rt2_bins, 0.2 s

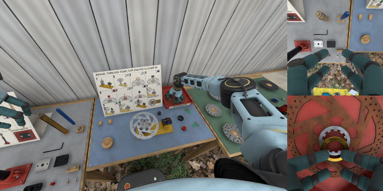R 563 -345 767, 0 0 -100, -74 -67 0, 16, tips 18 -16 109, 19 16 109, -19 16 109, -19 -16 109. L 369 352 1098, 0 0 -100, 0 -100 0, 24, tips 19 20 131, 19 -20 131, -19 -20 131, -19 20 131. Base. Camera 130 -16 1394, 64 -14 -76, -21 -98 0

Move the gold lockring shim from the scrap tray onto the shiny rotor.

0 128 128 132 128 128 128 217 128 128 128 128 128 128 128 128 128 128 128 128 128 128 128 128 128 128 201 128 128 128 128 128 128 128 128 128 128 128 128 128 128 128
